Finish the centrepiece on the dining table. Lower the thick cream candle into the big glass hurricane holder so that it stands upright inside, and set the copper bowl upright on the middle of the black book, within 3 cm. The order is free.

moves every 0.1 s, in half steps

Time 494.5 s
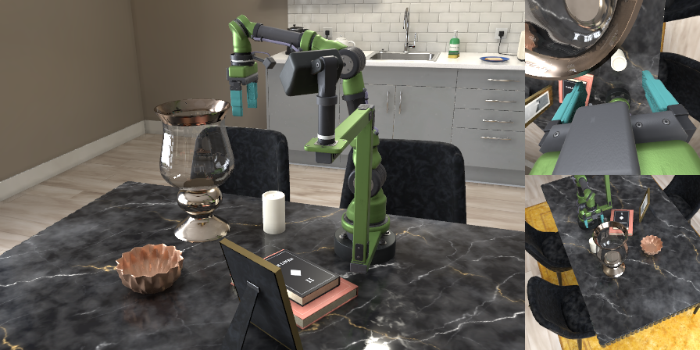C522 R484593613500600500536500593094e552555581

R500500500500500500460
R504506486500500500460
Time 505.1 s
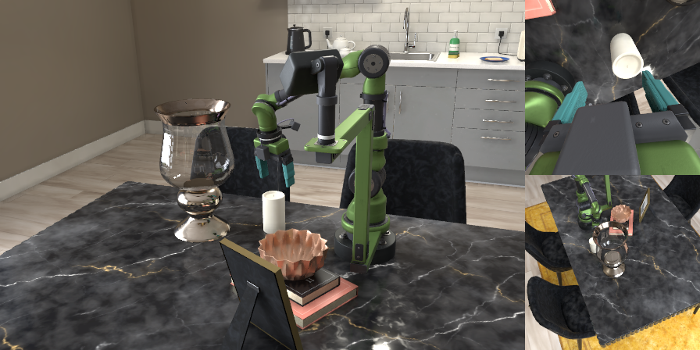C522 R505642604513598515428499569094e565554574

R488540556506490492500
R494550528
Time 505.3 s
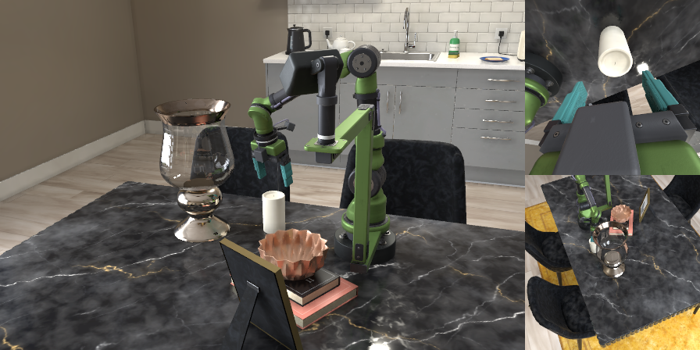C522 R504646610516597518425500566094e559554577

R498550510503498499500
R499532502
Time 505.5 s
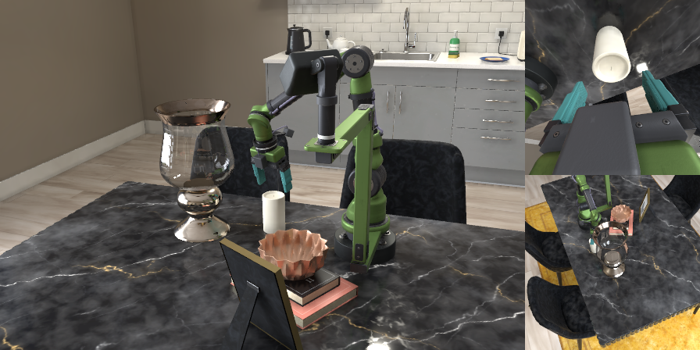C522 R504652612516597518425500566094e556555578

hold
hold
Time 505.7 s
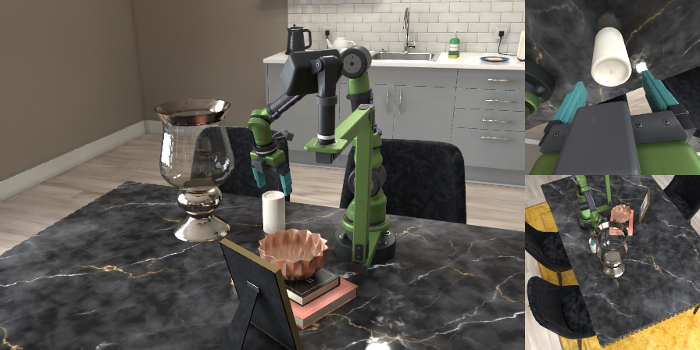C522 R504653612516597519425500566094e555555579

hold
R500512500
R500522500
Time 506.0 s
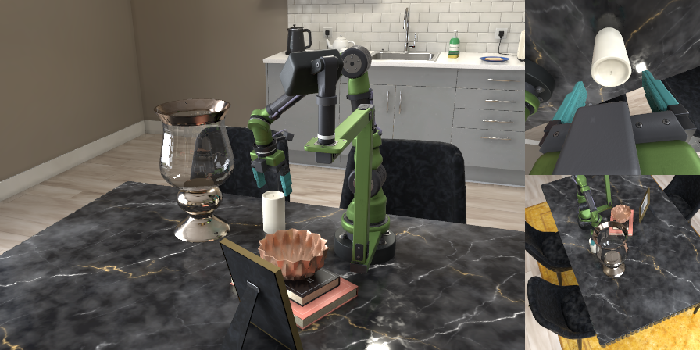C522 R504654612516597519425500566094e555555579

R500524500
R500520500
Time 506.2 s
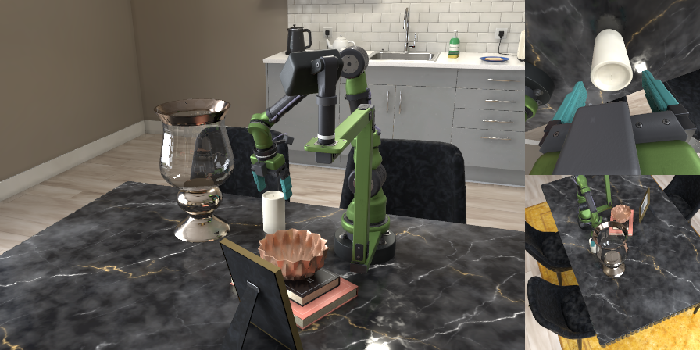C522 R503657612516597519425500566094e553555579

R500520500
R500520500
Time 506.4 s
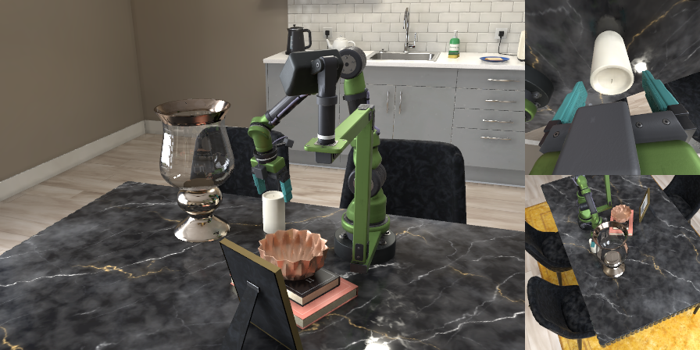C522 R504659612516597519425500566094e552555580

R501520498
R499522497
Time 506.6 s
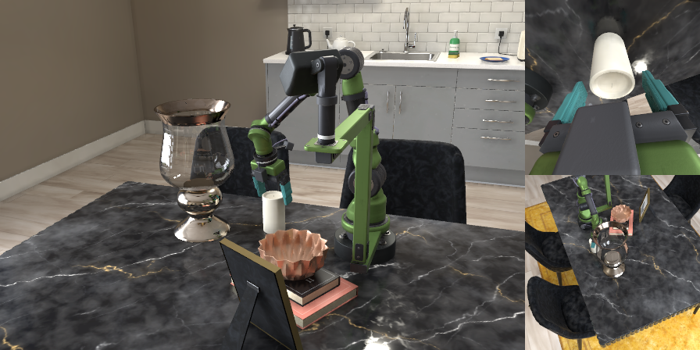C522 R504661612516597519425500566094e551556581

R500526500
R500528500
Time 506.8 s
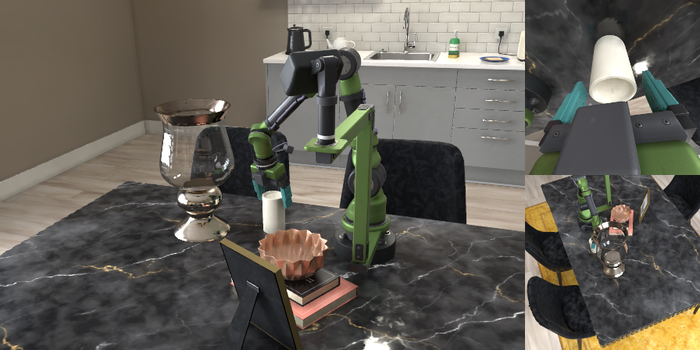C522 R503664611516597519425500566094e549556581

R500526500
R500520500
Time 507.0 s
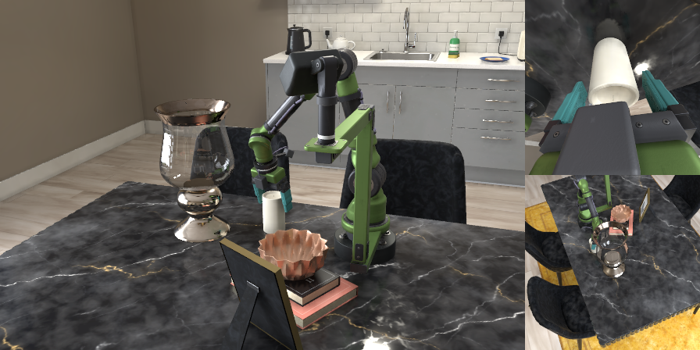C522 R503667611516597519425500566094e547557582

R500512500
hold
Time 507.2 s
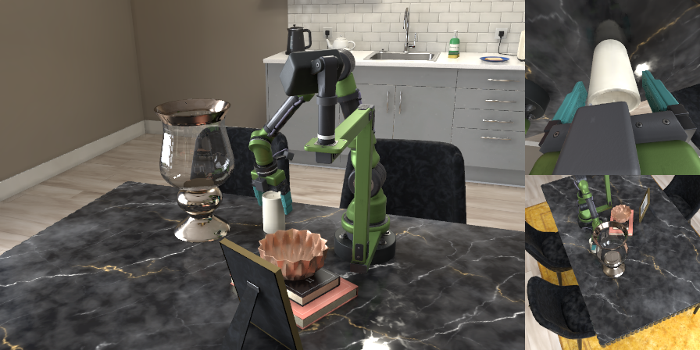C522 R503668611516597519425500566094e546557583

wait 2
R500500500500500500460
R500500500500500500460
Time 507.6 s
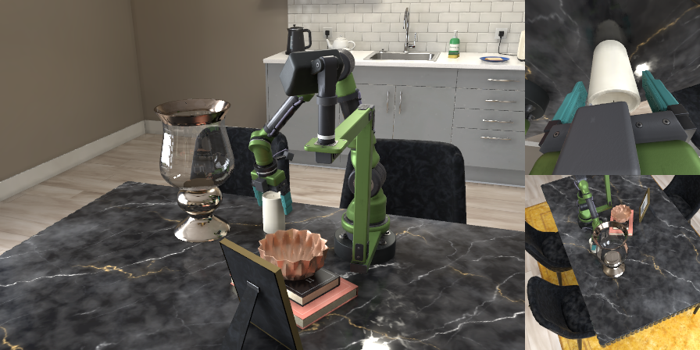C522 R503668611516597519425500566094e546557583

R500500500500500500460
R500500500500500500460
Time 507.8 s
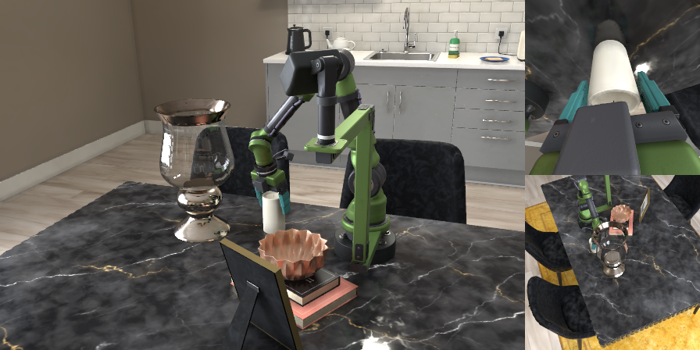C522 R503668611516597519425500566072e546557583

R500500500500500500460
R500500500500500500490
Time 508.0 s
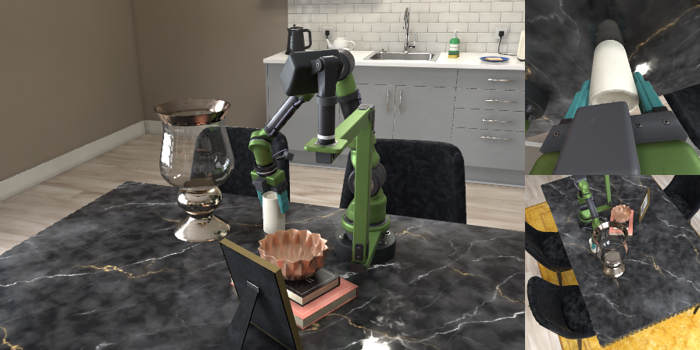C522 R503668611516597519425500566067e546557583

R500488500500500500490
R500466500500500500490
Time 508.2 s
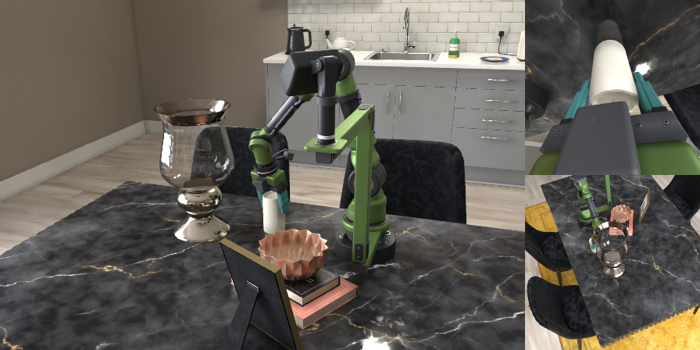C522 R504668611516597519425500566067e546557583

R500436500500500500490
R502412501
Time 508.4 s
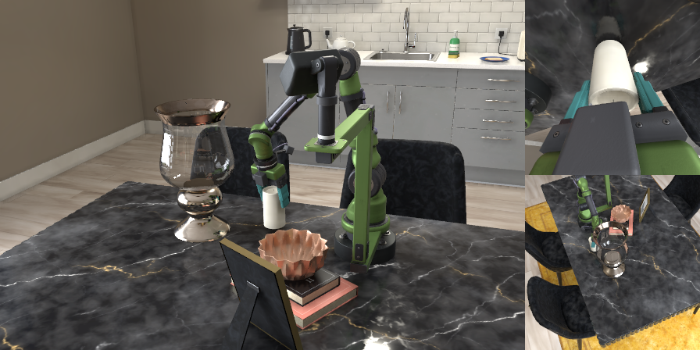C522 R504661611516597519425500566069e551556581

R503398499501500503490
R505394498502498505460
